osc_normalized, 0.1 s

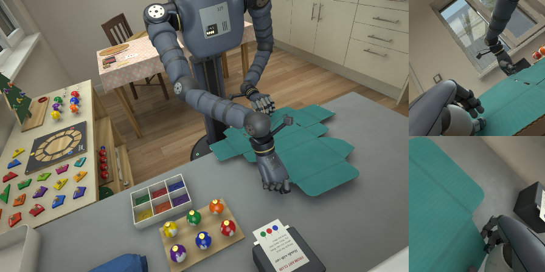R 688 -101 780, -26 -2 -97, 96 8 -26, 32, tips 15 14 109, 15 80 110, 6 43 75, -10 40 66, -21 39 60. L 374 65 772, 81 -9 -58, -57 8 -82, 5, tips 16 -37 124, 21 -58 125, 4 -57 126, -13 -58 122, -28 -60 110. Base. Camera 1078 -374 1410, -74 17 -65, 36 92 -17

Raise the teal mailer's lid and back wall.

[-0.040, 0.009, -0.002, 0.002, -0.015, 0.005, 0.32, 0.000, 0.000, 0.000, 0.000, 0.000, 0.000, 0.000, 0.000, 0.000, 0.000, 0.000, 0.000, 0.000, 0.000, 0.000, 0.000, 0.000, 0.000, 0.000, 0.000, 0.000, 0.85, 0.000, 0.000, 0.000, 0.000, 0.000, 0.000, 0.000, 0.000, 0.000, 0.000, 0.000, 0.000, 0.000, 0.000, 0.000, 0.000, 0.000, 0.000]
